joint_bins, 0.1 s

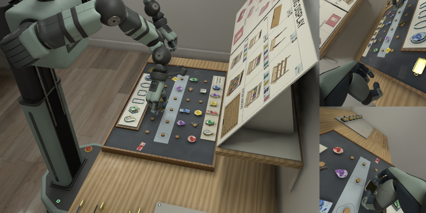R joints 115 -21 35 81 68 -36 109, 473 -79 56, 22 2 -98, -33 -94 -9, 14, tips 15 21 91, 14 56 91, 5 38 54, -8 36 48. L joints 153 84 16 130 42 15 -76, 409 304 83, 0 1 -100, -92 38 0, 7, tips 15 -25 91, 15 -54 92, 5 -36 63, -8 -34 55. Torso joints 763. Base. Camera 705 -895 805, -21 73 -65, 97 26 -3

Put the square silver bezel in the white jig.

130 131 135 142 128 146 115 0 128 128 128 128 128 128 128 128 128 128 128 128 128 128 128 128 127 128 128 24 128 128 128 128 128 128 128 128 128 128 128 128 128 128 128 128
